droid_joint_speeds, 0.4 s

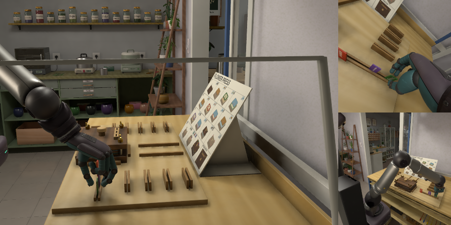R joints 57 33 17 89 28 35 -65, 522 -326 58, 0 0 -100, 100 0 0, 18, tips 15 30 125, 23 63 125, 6 63 125, -10 40 66, -21 39 60. Torso joints 636. Base. Camera 615 -1172 427, 10 97 -23, 99 -11 -1

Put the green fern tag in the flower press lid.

[0.00, 0.00, 0.00, 0.00, 0.00, 0.00, 0.00, 0.98, 0.000, 0.023, 0.000, 0.000, -0.021, 0.000, 0.000, -0.021, -0.001, 0.000, 0.000, 0.000, 0.000, 0.000, 0.000, 0.000, 0.000, 0.000, 0.000]
